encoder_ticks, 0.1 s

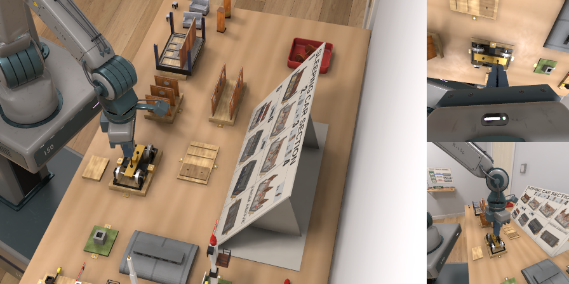R joints 22 8 15 118 -3 54 141, 452 -56 106, 0 0 -100, 55 -83 0, 2. Torso joints 383. Camera 1103 -671 1190, -36 52 -77, 83 55 -1
2300,2140,2220,3393,2020,2660,3650,2,383

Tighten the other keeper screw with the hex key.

2305,2136,2225,3388,2021,2669,3590,0,383
